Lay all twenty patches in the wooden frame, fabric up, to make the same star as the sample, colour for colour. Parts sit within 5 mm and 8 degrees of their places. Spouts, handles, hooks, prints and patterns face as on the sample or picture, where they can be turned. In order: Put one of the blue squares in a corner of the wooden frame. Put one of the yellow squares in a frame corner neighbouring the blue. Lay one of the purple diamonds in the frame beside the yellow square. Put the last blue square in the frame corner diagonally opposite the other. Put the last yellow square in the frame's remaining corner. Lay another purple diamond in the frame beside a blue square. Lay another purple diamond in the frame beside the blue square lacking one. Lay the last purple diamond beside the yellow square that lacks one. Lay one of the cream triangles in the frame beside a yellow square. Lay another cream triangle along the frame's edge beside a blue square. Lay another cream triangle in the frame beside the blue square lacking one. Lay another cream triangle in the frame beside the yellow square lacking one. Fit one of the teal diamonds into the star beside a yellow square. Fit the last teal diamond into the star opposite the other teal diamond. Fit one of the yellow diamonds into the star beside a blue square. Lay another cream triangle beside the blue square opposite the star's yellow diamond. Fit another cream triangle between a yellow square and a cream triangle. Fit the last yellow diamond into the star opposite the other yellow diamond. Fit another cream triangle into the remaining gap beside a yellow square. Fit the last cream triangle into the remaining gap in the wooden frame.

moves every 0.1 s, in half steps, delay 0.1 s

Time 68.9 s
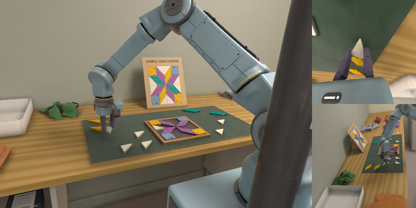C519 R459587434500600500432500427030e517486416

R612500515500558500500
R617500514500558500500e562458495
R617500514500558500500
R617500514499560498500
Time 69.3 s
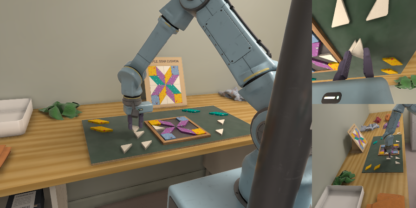C519 R484587437500600500407500463030e530475414

R614498514499560498500
R615500515500558500500
R611504513500556500500
R605508513499554498500
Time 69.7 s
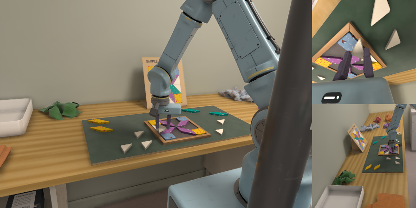C519 R510587440500600500400500508030e542468412

R584512511499542498500
R556516508500530500500
R529516505500516500500
R511514502
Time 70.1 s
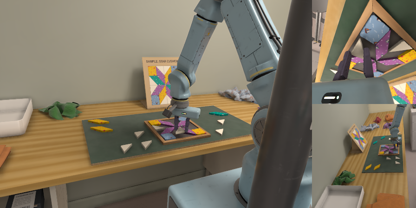C519 R526590442500600500407500537030e549466413

R503510500
R500506500
hold
hold
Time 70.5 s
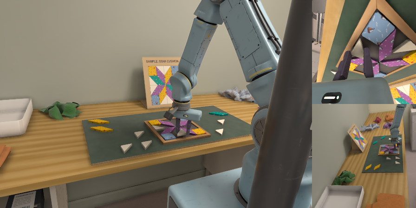C519 R527592442500600499407500538030e549467414

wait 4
R497500500
hold
R500500500
hold
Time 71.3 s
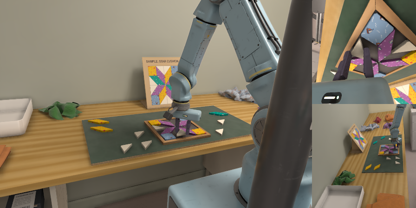C519 R527592442500600499407500537030e548467414

R500500500500502500500
R502502499
R502506499
R502512499
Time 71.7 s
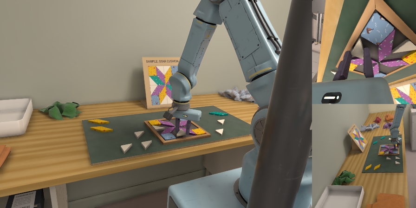C519 R527592442500600500408500538030e548467414

R502518499
R500514500
R500506500500502500504
R500500500
